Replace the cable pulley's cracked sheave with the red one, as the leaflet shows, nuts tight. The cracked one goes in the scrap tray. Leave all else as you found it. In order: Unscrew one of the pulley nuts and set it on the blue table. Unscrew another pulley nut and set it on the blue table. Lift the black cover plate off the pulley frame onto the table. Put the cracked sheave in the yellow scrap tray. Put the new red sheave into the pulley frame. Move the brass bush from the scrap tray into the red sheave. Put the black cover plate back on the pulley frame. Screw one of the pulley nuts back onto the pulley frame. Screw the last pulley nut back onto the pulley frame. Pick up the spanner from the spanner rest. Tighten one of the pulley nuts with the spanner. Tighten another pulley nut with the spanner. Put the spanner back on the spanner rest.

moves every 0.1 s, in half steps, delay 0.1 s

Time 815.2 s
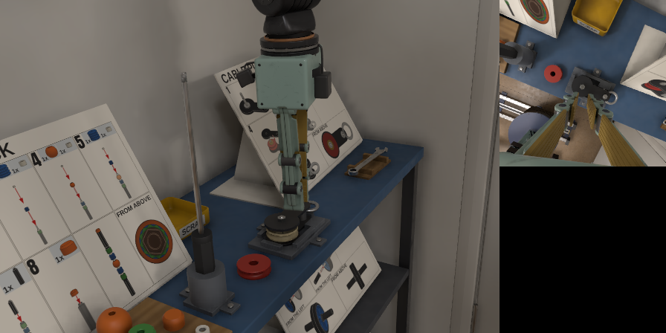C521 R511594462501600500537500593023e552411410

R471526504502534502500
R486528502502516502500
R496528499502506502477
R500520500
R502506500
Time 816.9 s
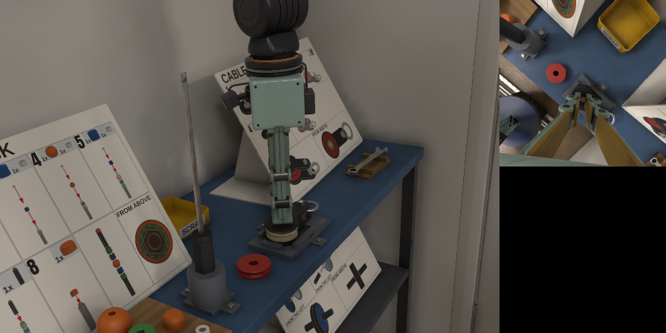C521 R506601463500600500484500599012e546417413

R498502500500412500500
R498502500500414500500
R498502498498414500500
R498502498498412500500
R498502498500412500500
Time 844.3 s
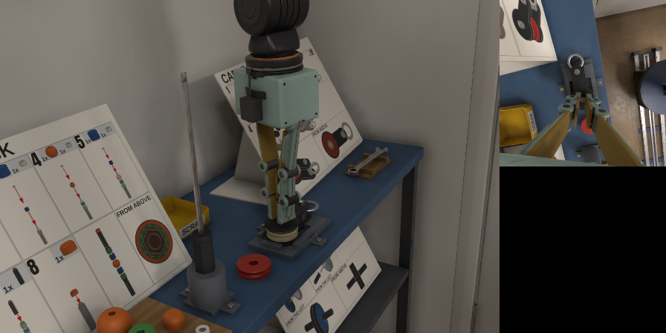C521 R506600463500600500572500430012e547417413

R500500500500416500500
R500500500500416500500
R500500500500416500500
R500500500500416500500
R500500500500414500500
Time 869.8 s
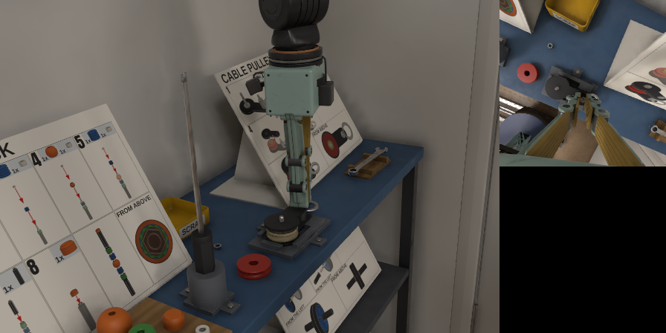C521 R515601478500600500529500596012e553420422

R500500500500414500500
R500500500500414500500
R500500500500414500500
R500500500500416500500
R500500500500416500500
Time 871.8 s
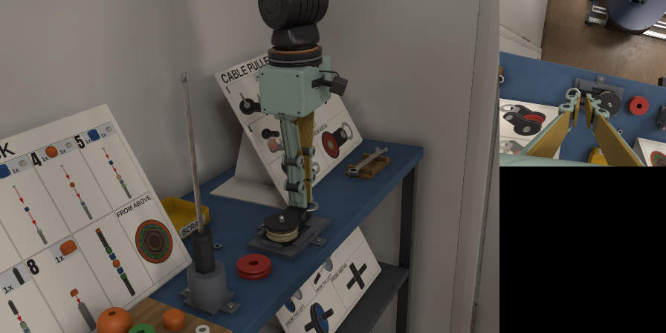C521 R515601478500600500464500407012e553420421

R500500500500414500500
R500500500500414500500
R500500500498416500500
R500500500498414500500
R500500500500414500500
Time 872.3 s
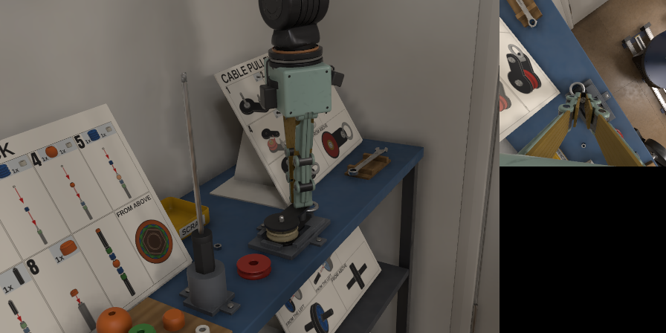C521 R515601478500600500532500405012e553420421

R500500500500416500500
R500500500500416500500
R500500500500414500500
R500500500500414500500
R500500500500414500500
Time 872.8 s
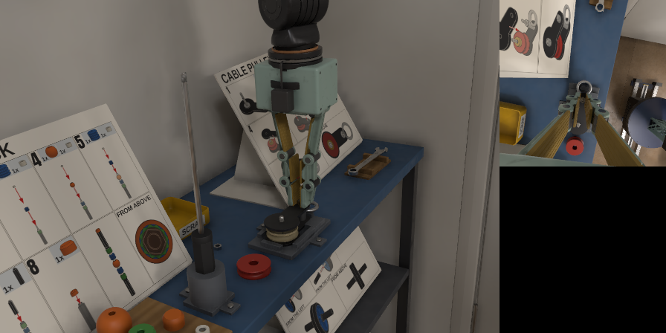C521 R515601478500600500589500454012e553420422

R500500500500416500500
R500500500500416500500
R500500500500422500510
R500500500500448500508
R500500500500476500500
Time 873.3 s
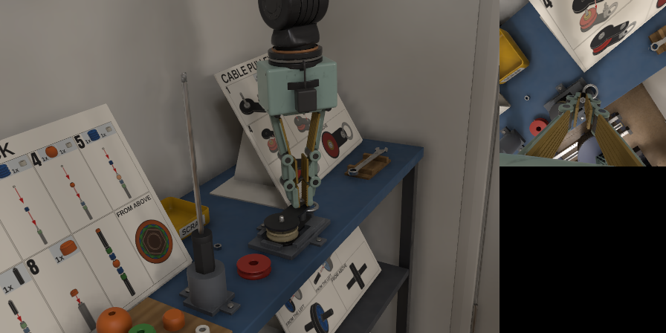C521 R515601478500600500596500527012e553420421

hold
hold
hold
hold
R500500500500534500500
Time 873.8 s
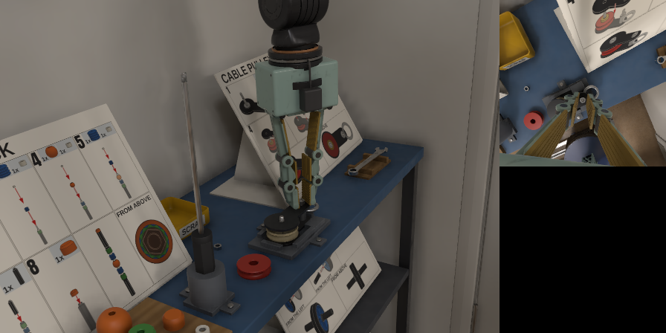C521 R515601478500600500593500537020e553420421

R500500500500568500500
R500500500500584500500
R500500500500584500500
R500500500500584500500
R500500500500584500500
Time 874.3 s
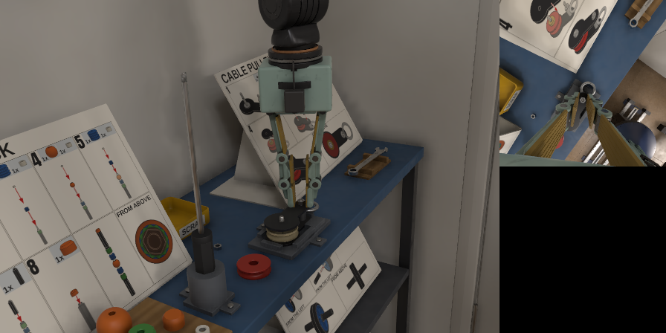C521 R515601478500600500595500470020e553420421

R500500500500586500500
R500500500500586500500
R498500500500584500500
R498500500500584500500
R500500500500584500500
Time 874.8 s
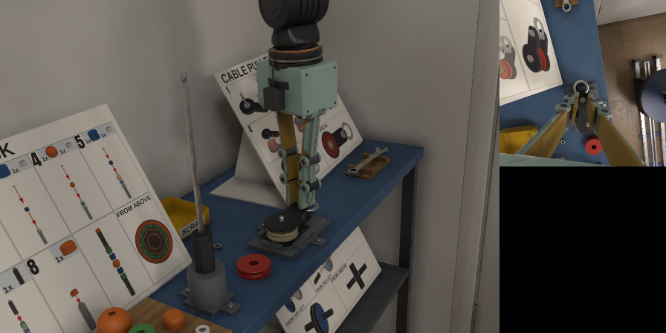C521 R515601478500600500548500412020e553420421

R500500500500584500500
R500500500500584500500
R500500500500584500500
R500500500500584500500
R500500500500584500500
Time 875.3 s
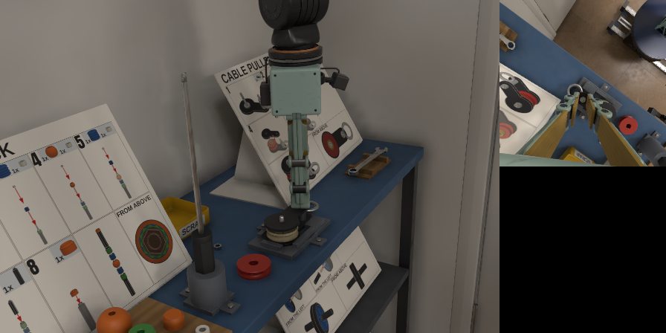C521 R515601478500600500475500403020e553420422

R500500500500584498500
R500500500500584498500
R500500500500584500500
R500500500500584500500
R500500500500584500500
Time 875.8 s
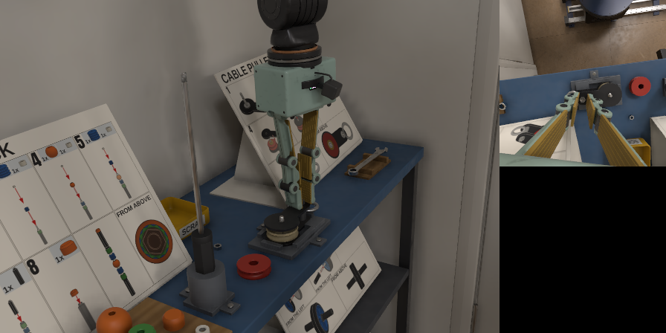C521 R515601478500600500415500447020e553420421

R500500500500584500500
R500500500500584500500
R500500500500584500500
R500500500500584500500
R500500500502584500500
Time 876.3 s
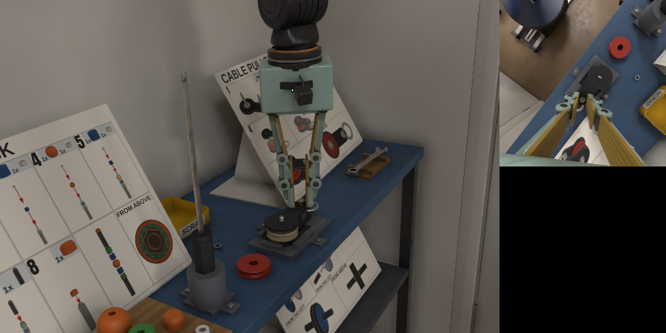C521 R515601478500600500402500520020e553420422

R500500500502584500500
R500500500500584500500
R500500500500584500500
R500500500500586500500
R500500500500584500500
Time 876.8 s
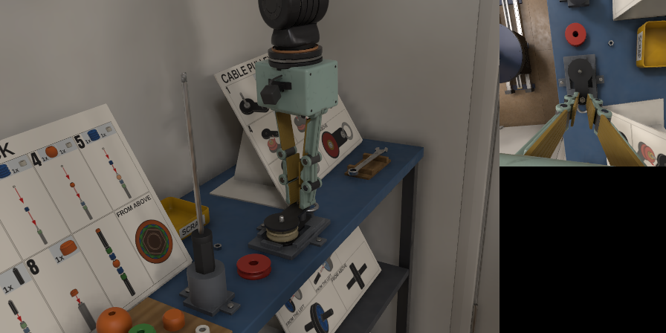C521 R515601478500600500444500583020e553420421

R500500500500584500500
R500500500500586500500
R500500500500586500500
R500500500500570500480
R500500500500540500500
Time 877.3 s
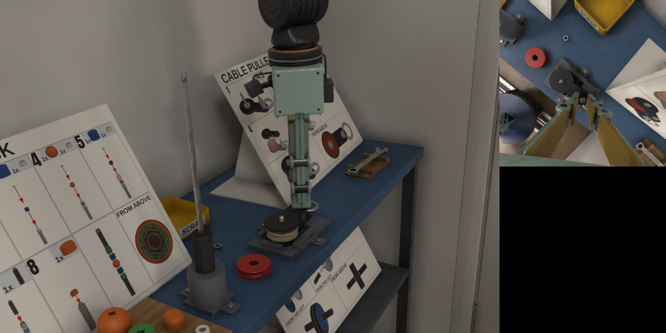C521 R515601478500600500513500599019e553420422

R500500500500516500500
hold
hold
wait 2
R500500500500466500500
R500500500500432500500
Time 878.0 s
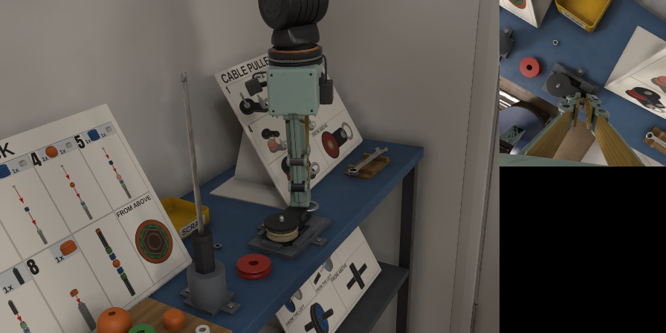C521 R515601478500600500520500598012e553420422

R500500500500416500500
R500500500500416500500
R500500500500416500500
R500500500500414500500
R500500500500414500500
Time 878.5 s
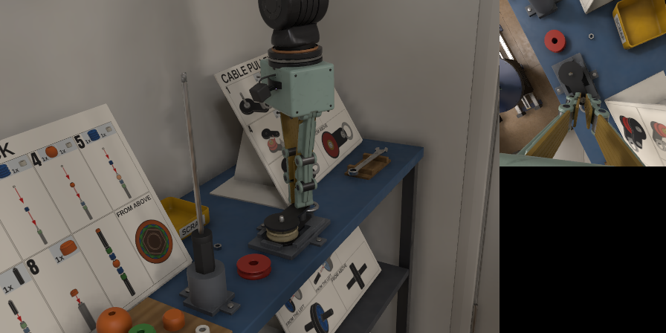C521 R515601478500600500454500589012e553420421

R500500500500416500500
R500500500500416500500
R500500502500416500500
R500500502500416500500
R500500500500416500500
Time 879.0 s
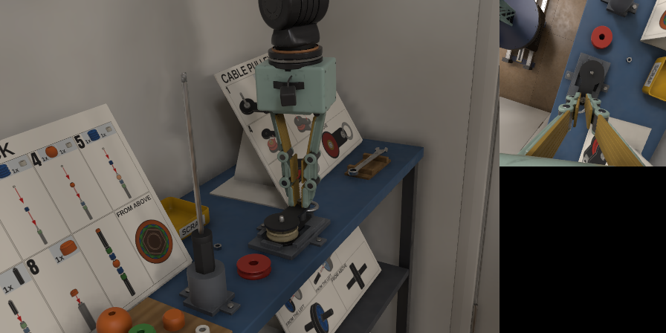C521 R515601478500600500403500524012e553420421

R500500500500416500500
R500500500500416500500
R500500502500416500500
R500500500500416500500
R498500500500414500500
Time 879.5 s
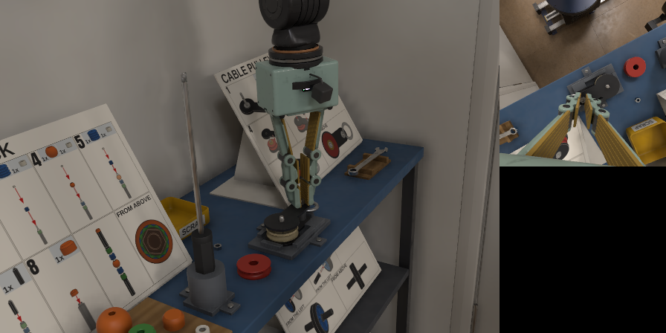C521 R515601478500600500409500458012e553420421

R498500500500416500500
R500500502500416500500
R500500502500416500500
R500500500500416500500
R498500500500416500500
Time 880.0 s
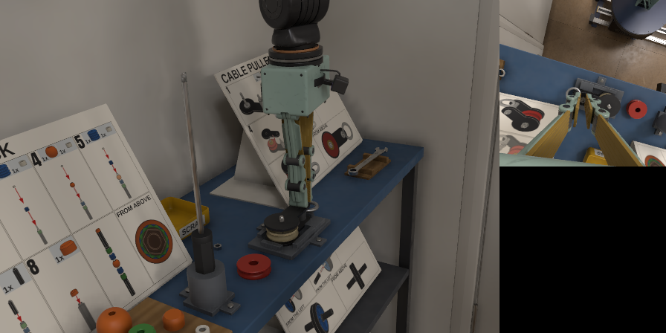C521 R515601478500600500471500404012e553420421

R498500500500416500500
R498500500500414500500
R498500500500416500500
R500500500500416500500
R500500500500416500500
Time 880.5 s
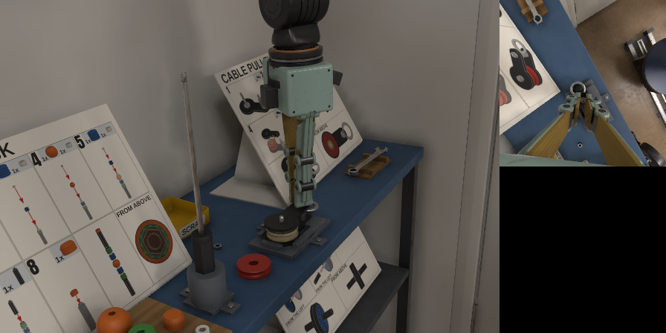C521 R515601478500600500545500411012e553420421

R500500500500416500500
R498500500500416498500
R498500500500416500500
R498500500500414500500
R500500500500414500500
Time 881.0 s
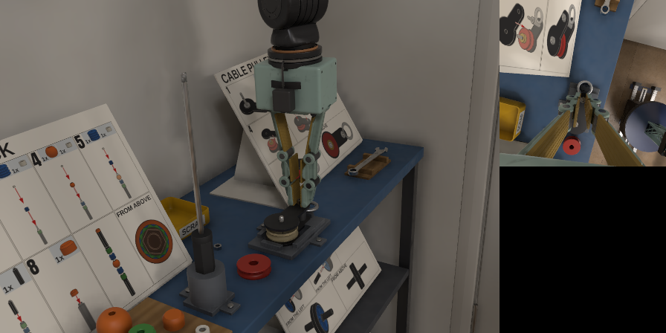C521 R515601478500600500594500467012e553420421

R500500500500416500500
R500500500498418500500
R500500500498430500510
R500500500500458500508
R500500500500482500500
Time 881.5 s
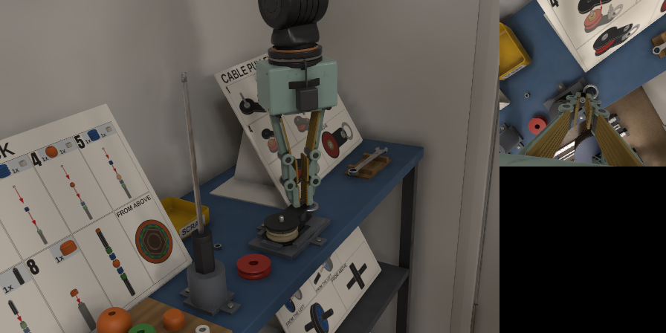C521 R515601478500600500595500531012e553420421

hold
hold
hold
hold
hold
R500500500500534500500
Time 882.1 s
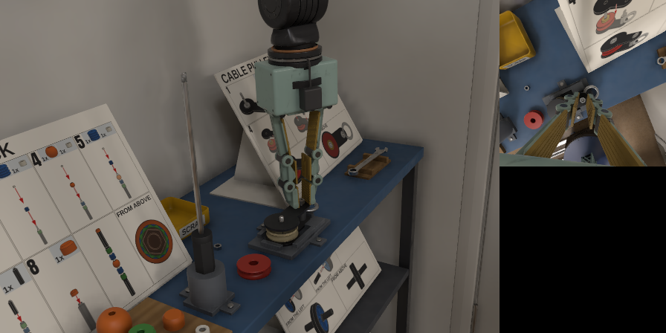C521 R515601478500600500592500538020e553420421

R500500500500568500500
R500500500500584500500
R500500500500584500500
R500500500502584500500
R500500500502584500500
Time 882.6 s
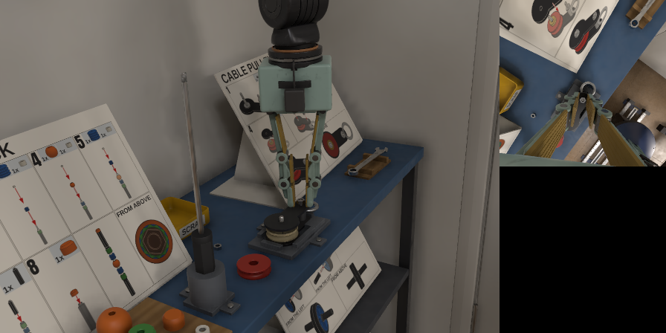C521 R515601478500600500596500471020e553420421

R500500500500584500500
R500500500500584500500
R500500500500584500500
R498500500500584500500
R500500500500584500500
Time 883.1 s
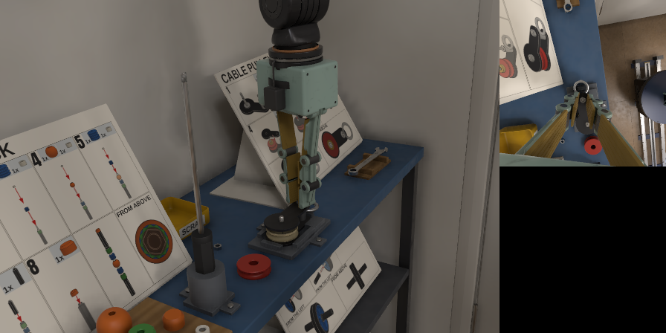C521 R515601478500600500550500413020e553420421

R500500500500584500500
R500498500500584500500
R500500500500582500500
R500500500500582500500
R500500500500584500500
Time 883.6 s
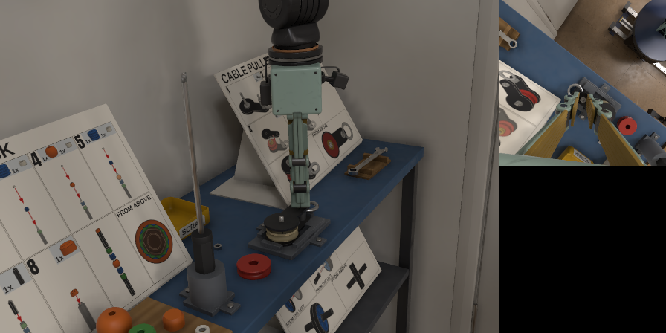C521 R515601478500600500484500401020e553420421

R500500500500584500500
R500500500500584500500
R500500500500584500500
R500500500500584500500
R500500500500584500500
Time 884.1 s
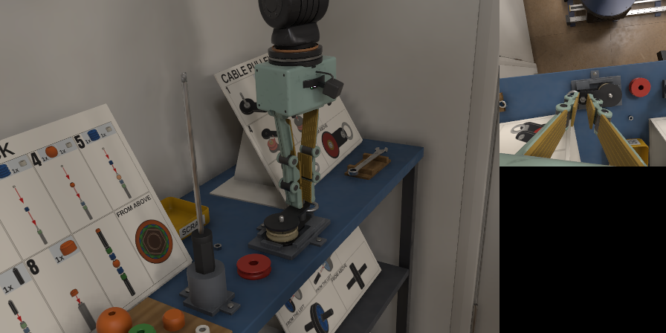C521 R515601478500600500421500439020e553420421

R500500500500584500500
R500500500500584500500
R500500500500584500500
R500500500500582500500
R500500500500582500500
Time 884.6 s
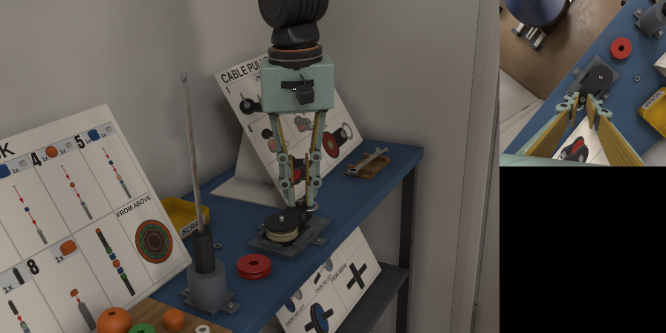C521 R515601478500600500402500518020e553420421

R500500500500584500500
R500500500500584500500
R500500500500584500500
R500500500500584500500
R500500500500584500500
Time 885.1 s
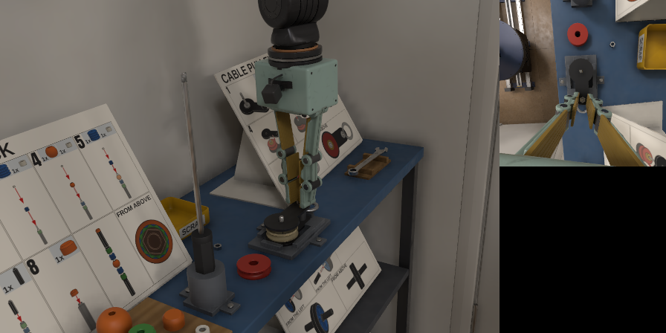C521 R515601478500600500435500576020e553420421

R500500500500584500500
R500500500500584500500
R500500500500584500500
R500500500500570500480
R500500500500540500500
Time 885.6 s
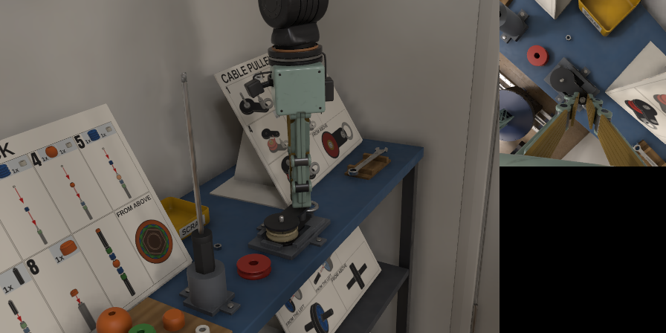C521 R515601478500600500504500600020e553420421

R500500500500516500500
hold
hold
hold
hold
R500500500500466500500
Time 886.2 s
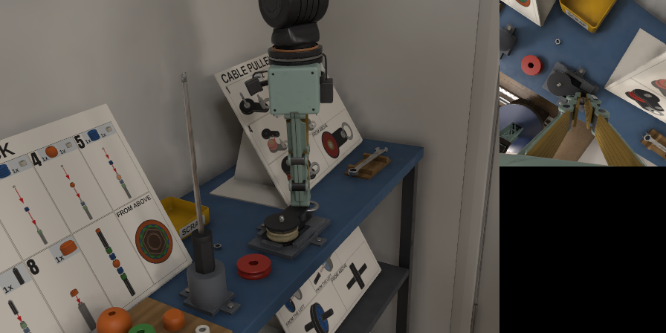C521 R515601478500600500516500599012e553420421

R500500500500432500500
R500500500500416500500
R500500500500416500500
R500500500500416500500
R500500500500416500500
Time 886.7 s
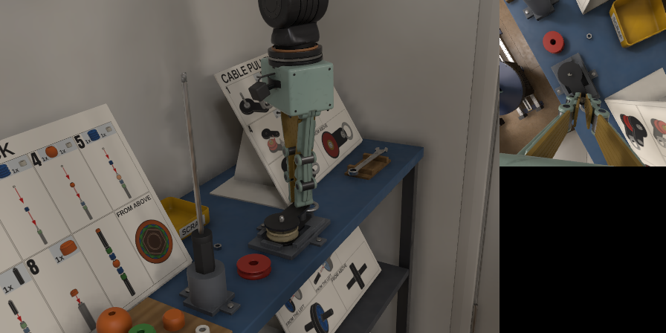C521 R515601478500600500450500586012e553420421

R500500500500418500500
R500500500500418500500
R500500500500416500500
R500500500500416500500
R500500500500416500500
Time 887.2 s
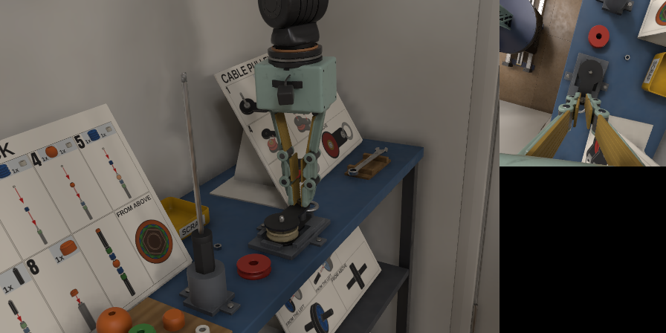C521 R515601478500600500404500529012e553420421

R500500500500416500500
R500500500500416500500
R500500500500416500500
R500500500498416500500
R500500500498416500500
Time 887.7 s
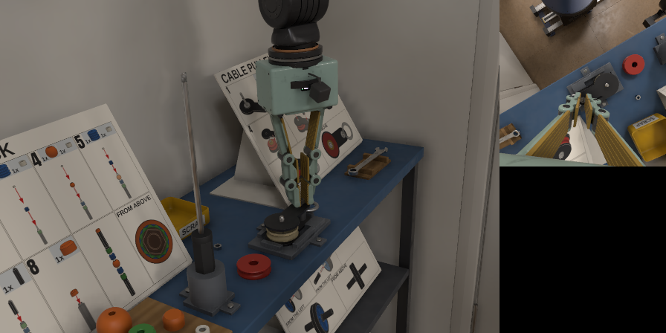C521 R515601478500600500411500455012e553420421

R500500500500416500500
R500500500500418500500
R498500500500418500500
R498500500500416500500
R500500500500416500500
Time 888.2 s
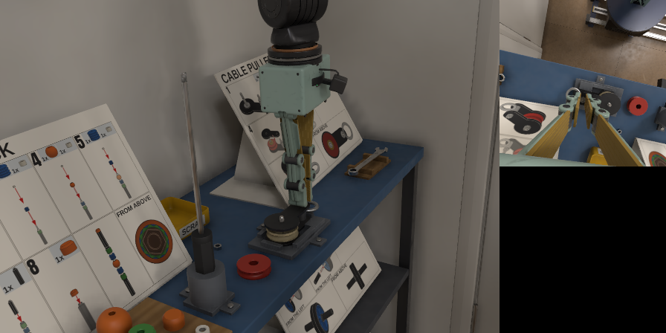C521 R515601478500600500458500409012e553420421

R500500500500416500500
R500500500500416500500
R500500500500416500500
R498500500498416500500
R500500500500416500500
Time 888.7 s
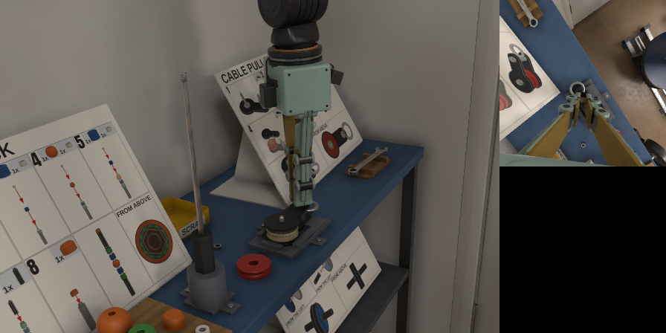C521 R515600478501600500540500408012e553420421

R500500500500416500500
R500500500500418500500
R500500500498418500500
R500500500500416500500
R500500500500416500500
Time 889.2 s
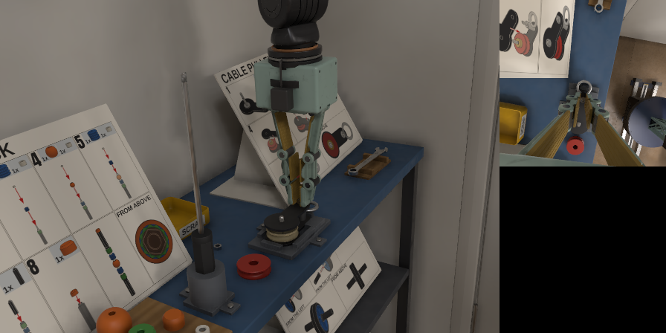C521 R515600478500600500588500453012e553420421

R500500500500416500500
R500500500498416500500
R500500500500414500500
R500500500500430500510
R500500500500460500508
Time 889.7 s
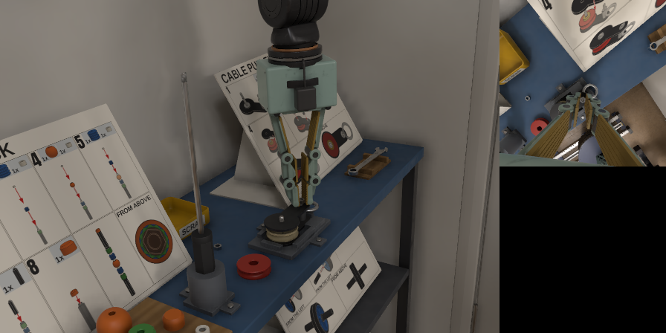C521 R515600478500600500595500532012e553420421

R500500500500486500500
R500500500500496500500
hold
hold
hold
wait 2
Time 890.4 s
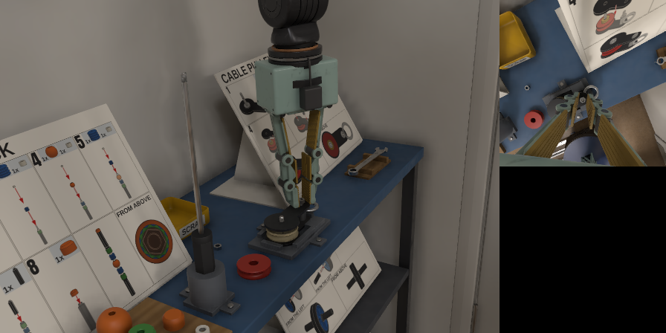C521 R515600478500600500592500538020e553420421

R500500500500534500500
R500500500500568500500
R500500500500584500500
R500500500500584500500
R500500500500584500500
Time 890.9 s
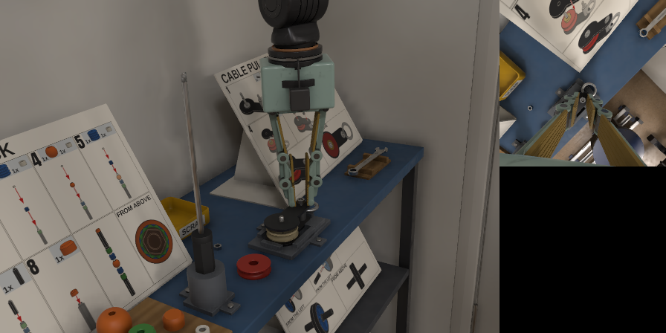C521 R515600478500600500600500494020e553420421

R500500500500584500500
R500500500500584500500
R500500500500584500500
R500500500500584500500
R500500500500584498500
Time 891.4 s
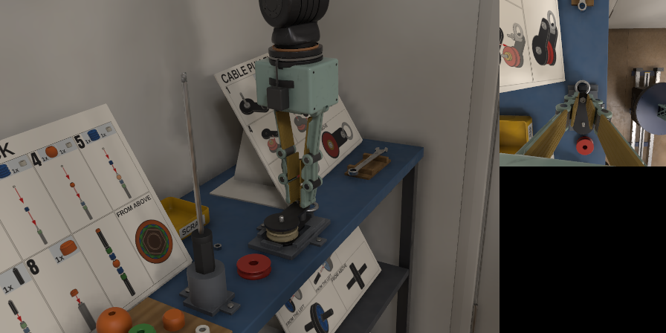C521 R515600478500600500562500422020e554420421

R500500500500584498500
R498500500500584500500
R500500500502584500500
R500500500500584500500
R500500500500584500500
